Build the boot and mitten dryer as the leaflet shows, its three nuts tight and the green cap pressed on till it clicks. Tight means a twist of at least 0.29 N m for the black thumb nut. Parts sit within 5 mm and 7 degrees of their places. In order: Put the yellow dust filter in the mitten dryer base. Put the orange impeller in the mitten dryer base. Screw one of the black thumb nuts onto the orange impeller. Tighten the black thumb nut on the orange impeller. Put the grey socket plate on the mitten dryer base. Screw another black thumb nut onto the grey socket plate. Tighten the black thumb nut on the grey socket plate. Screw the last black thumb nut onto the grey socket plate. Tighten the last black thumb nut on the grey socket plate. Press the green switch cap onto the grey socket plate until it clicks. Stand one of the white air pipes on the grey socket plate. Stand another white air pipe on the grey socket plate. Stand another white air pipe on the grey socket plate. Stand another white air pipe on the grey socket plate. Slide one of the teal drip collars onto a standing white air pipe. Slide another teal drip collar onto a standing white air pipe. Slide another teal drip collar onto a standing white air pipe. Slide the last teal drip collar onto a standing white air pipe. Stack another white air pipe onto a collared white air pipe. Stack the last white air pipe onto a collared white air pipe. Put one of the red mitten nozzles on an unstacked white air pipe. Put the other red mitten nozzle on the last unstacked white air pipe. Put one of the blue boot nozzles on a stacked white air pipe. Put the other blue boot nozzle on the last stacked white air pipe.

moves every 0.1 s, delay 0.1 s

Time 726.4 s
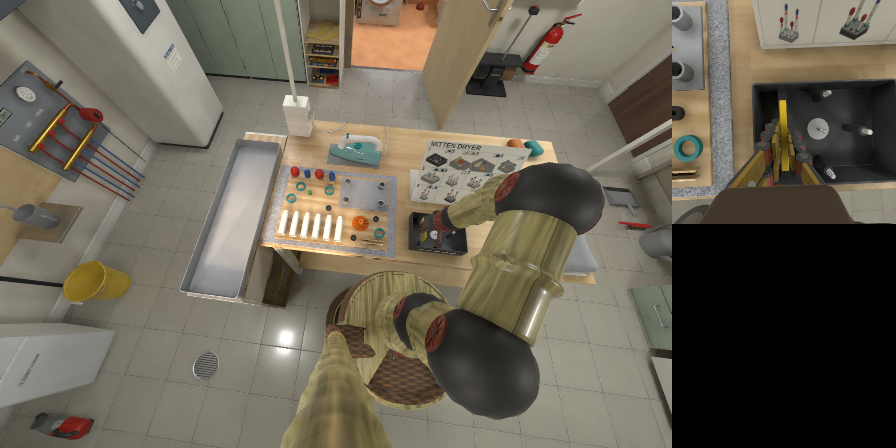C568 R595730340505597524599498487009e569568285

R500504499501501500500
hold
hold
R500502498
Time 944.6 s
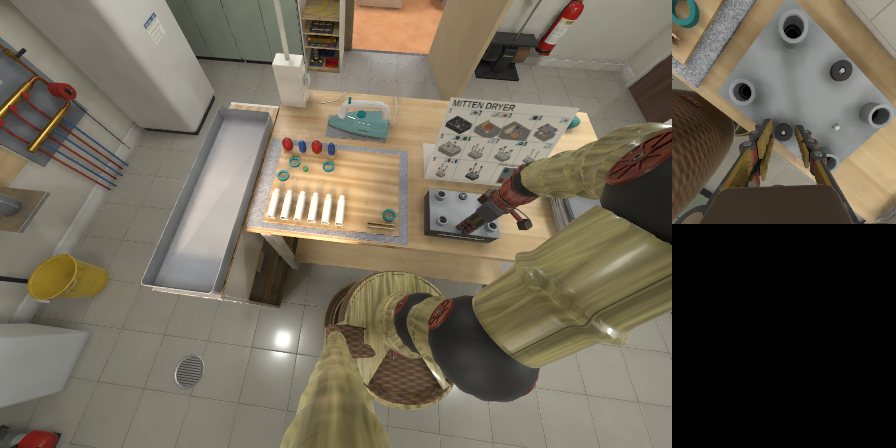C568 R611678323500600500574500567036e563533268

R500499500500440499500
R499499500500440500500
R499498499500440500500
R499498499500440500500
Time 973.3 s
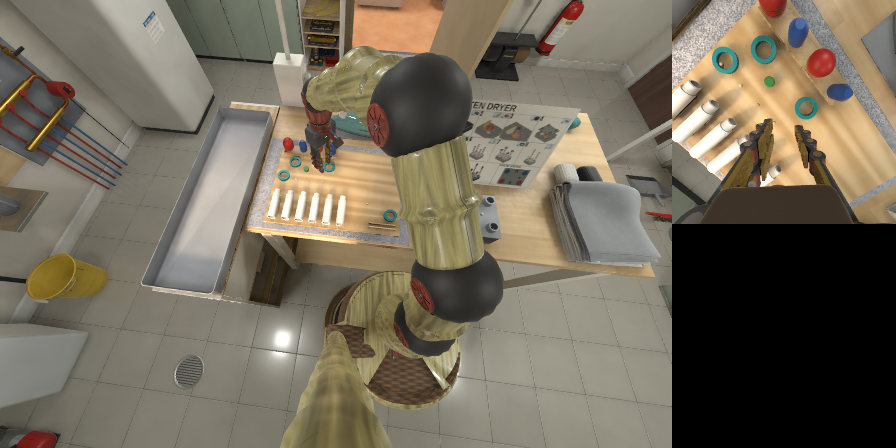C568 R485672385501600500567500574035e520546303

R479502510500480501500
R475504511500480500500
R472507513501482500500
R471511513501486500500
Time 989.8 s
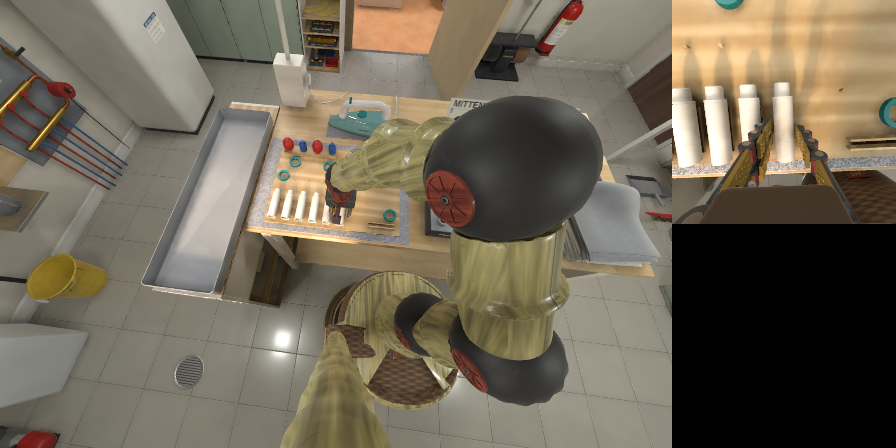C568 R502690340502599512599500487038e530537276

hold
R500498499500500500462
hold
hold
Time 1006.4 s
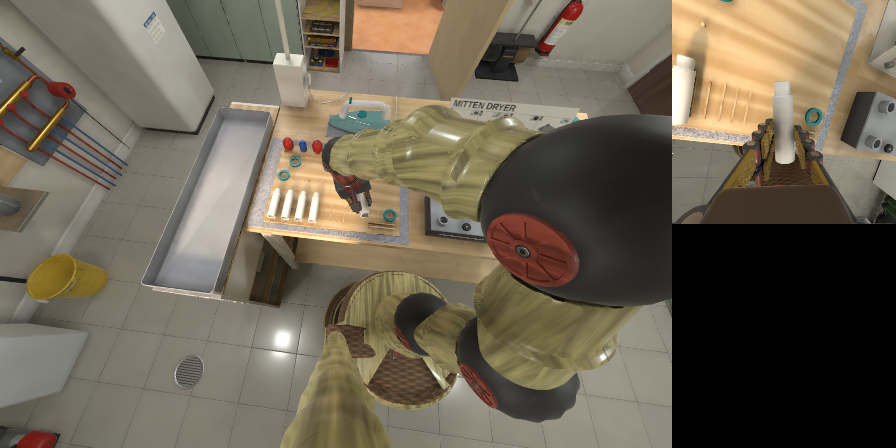C568 R521665338531595506593469520029e536530264

R544486493492487484500
R544486494492487485500
R543485494491488485500
R544485494490488485500
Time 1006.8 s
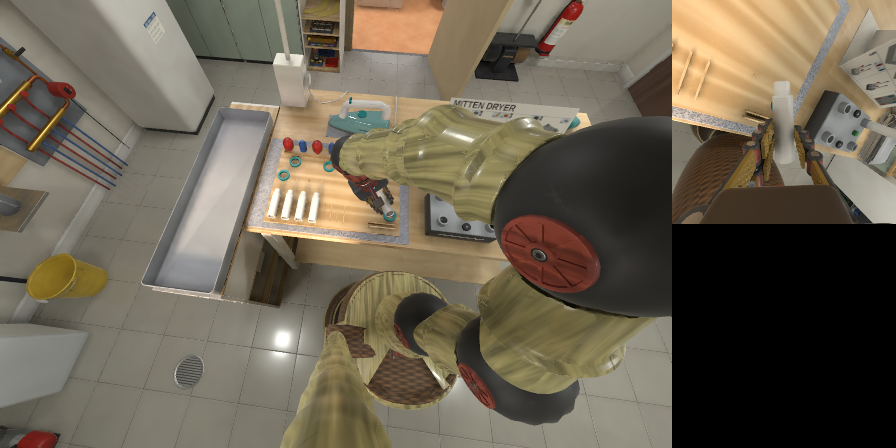C568 R541660335550587503578454543029e538529262

R543486494489488485500
R544487494488489485500
R544487493488489485500
R544487493488490485500
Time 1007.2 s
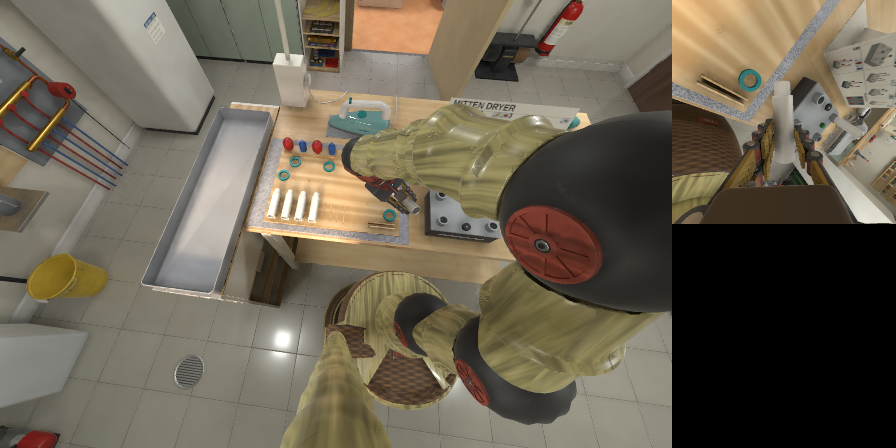C568 R558655333566575498560449561029e539529263

R544488493487490485500
R544489493486491485500
R544489493486491486500
R544490494485492486500
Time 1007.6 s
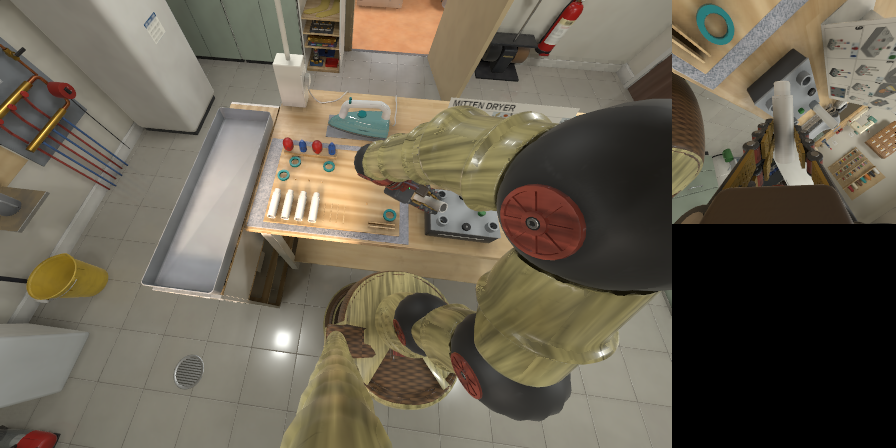C568 R575650330579561495542453577029e539530266

R544490493485492486500
R544492493485493486500
R544493493484494487500
R545494494484495487500
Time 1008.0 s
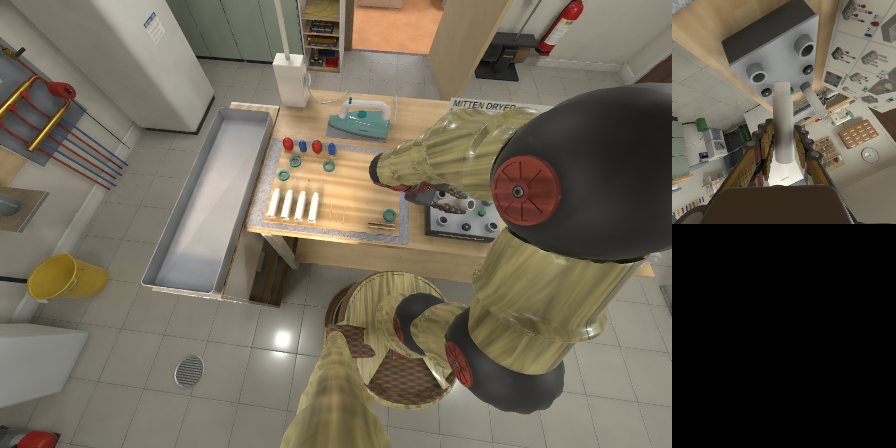C568 R590648328588547492528462588029e540531270

R545495494483495487500
R544497493483495487500
R544499493483496488500
R546501493483497488500
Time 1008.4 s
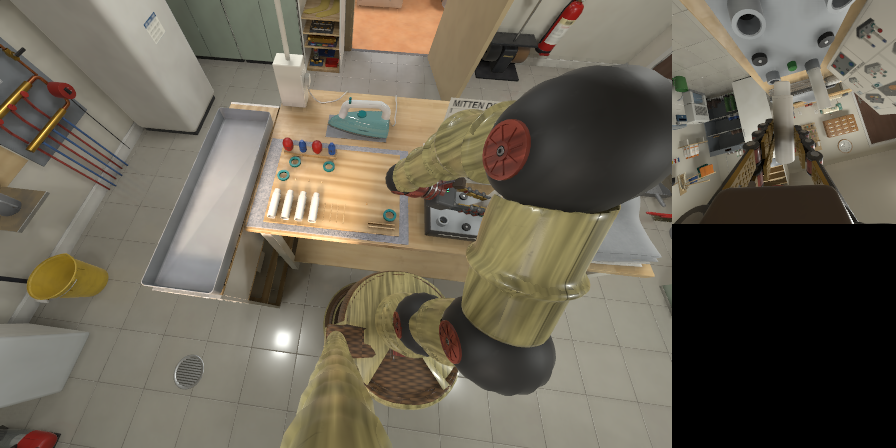C568 R610646325595527488517483597029e544536283

R548504493484498488500
R545510493488498491500
R537515494492498494500
R523519495496499497500
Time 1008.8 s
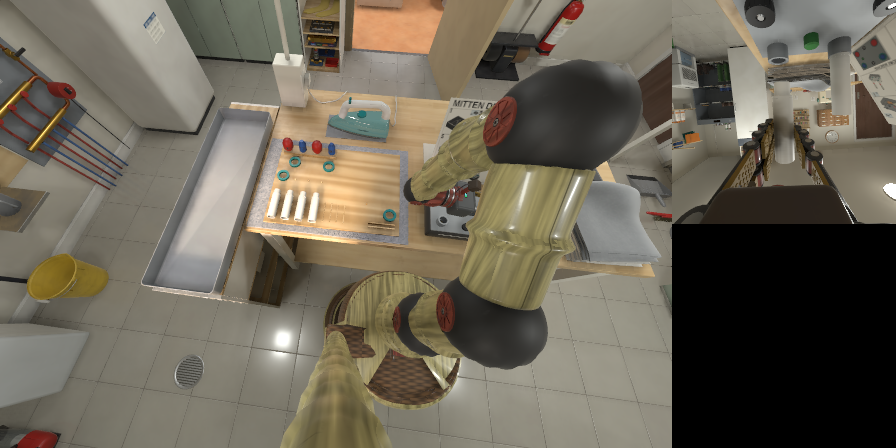C568 R627650323598513486514499599029e553543295

R510519497
R502513499
hold
hold
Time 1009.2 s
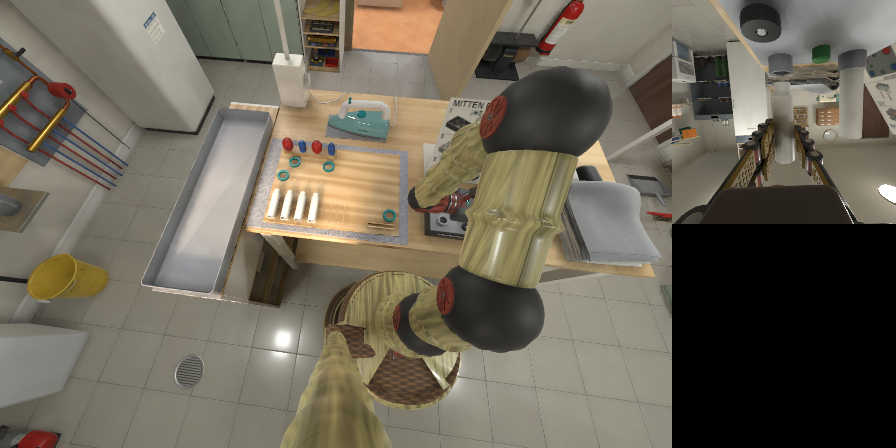C568 R630655322598511486514500599029e555548300

hold
hold
hold
hold
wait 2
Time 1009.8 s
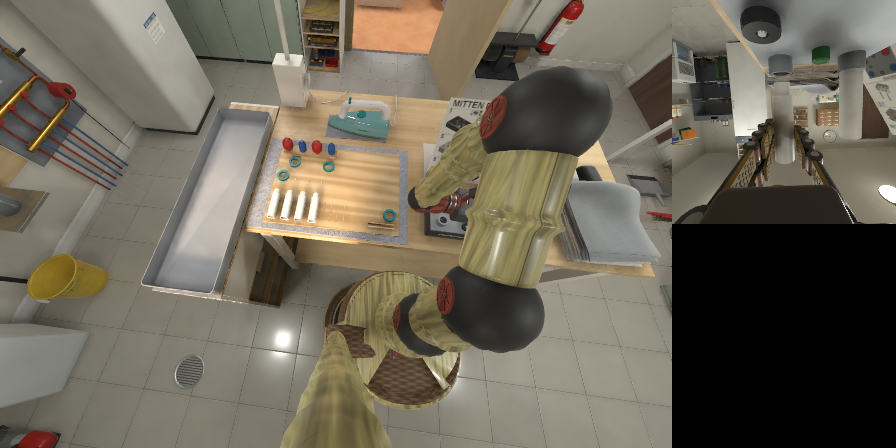C568 R630655322598512486514500599029e555548300

hold
R501504498
R502509498
R502512498
R501512499499500500500
R500511499
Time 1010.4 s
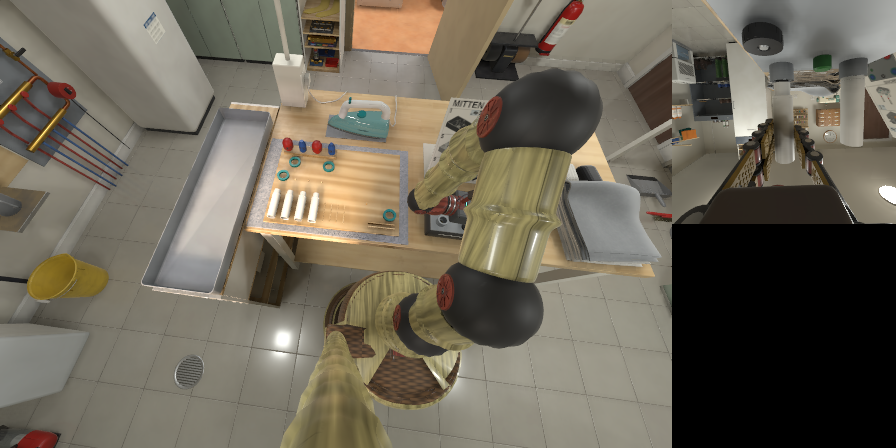C568 R630659322598512486514500599029e556550303

R500511499
hold
R500502499
hold
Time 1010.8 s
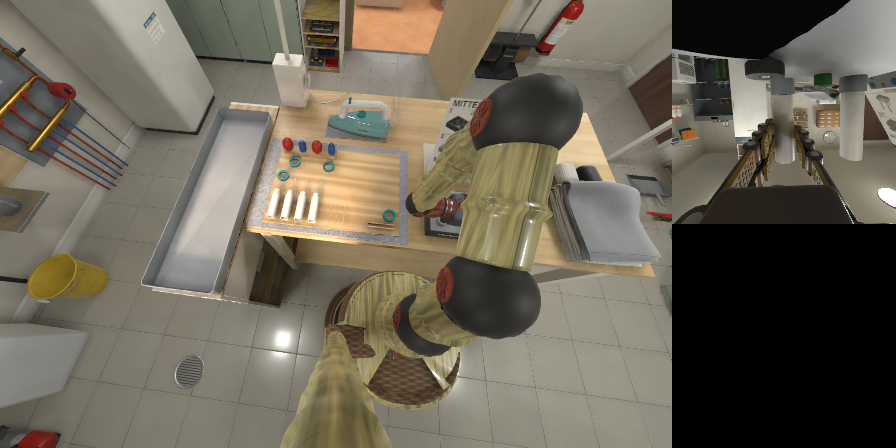C568 R630663322598511486514501599029e557554307

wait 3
R500498499500500500514
hold
Re501501508
hold
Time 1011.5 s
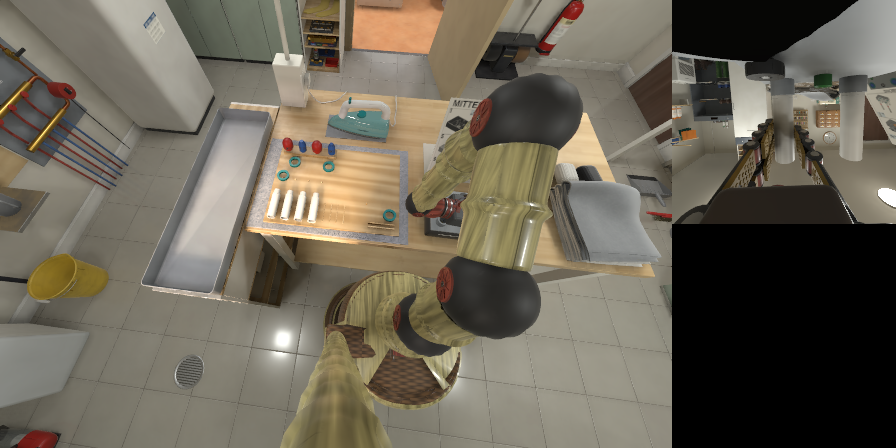C568 R630663322598512486514501599029e557554307

hold
hold
hold
hold
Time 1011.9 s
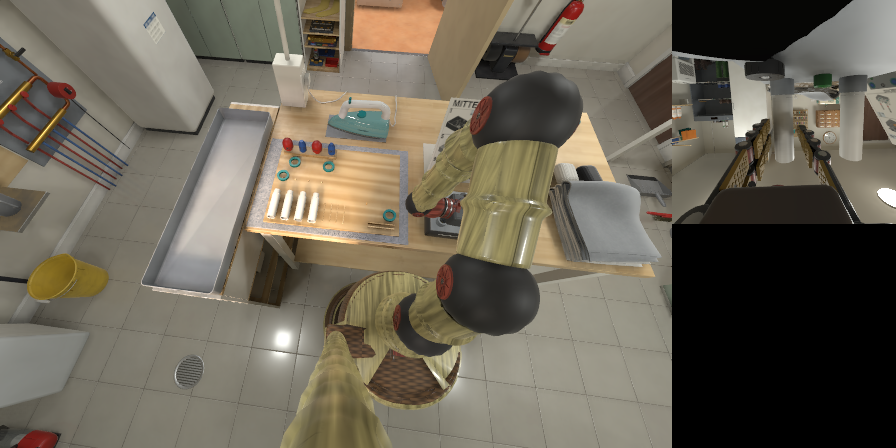C568 R630663322598512486514501599043e557554307

R489496500
R477494502501500500495
R465492504
R458492504503500502500
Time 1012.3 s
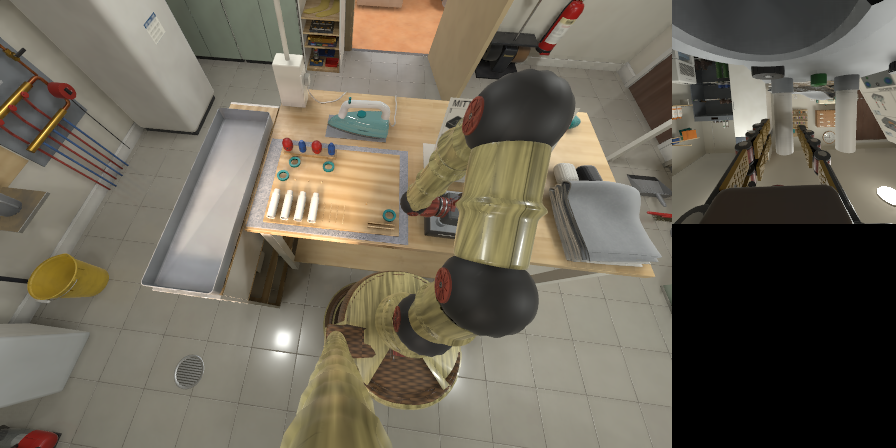C568 R622662323598512486514500599043e551552307

R452494505508500505500
R449497506513501508500
R451499505515502511500
R456500505516503512500
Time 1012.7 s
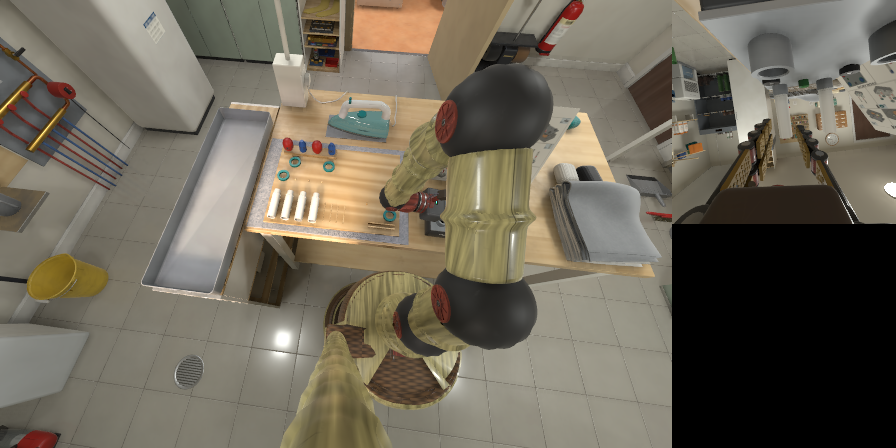C568 R605660326597520488514489598038e542548302

R459501505517504513500
R459502505517504513500
R459502505517505513500
R458501504516505513500
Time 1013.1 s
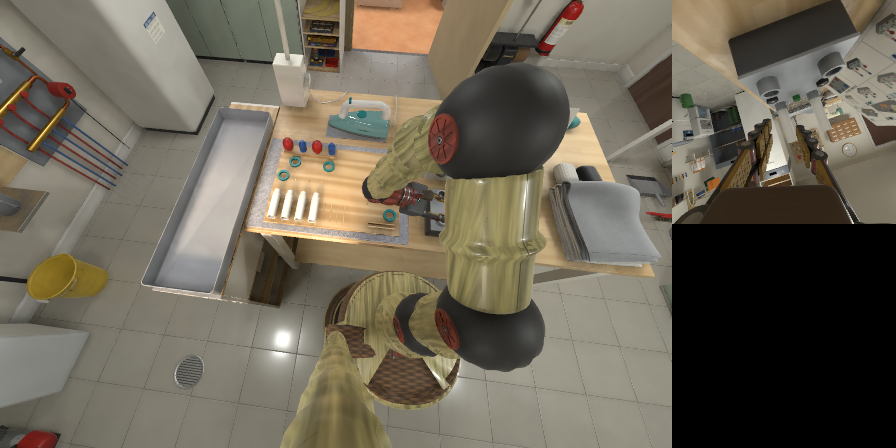C568 R586661328591540491523467592038e534540288

R458501505516506513500
R458502504515507513500
R459503505515508514500
R459502505515508514500
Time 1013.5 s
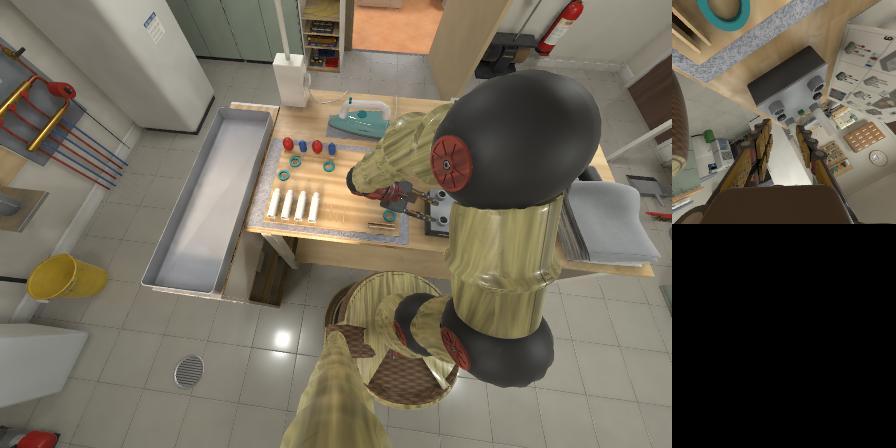C568 R569662331582557494537454581038e532536280

R459501505514508514500
R458501504514509514500
R457502505513510514500
R458502505513510514500
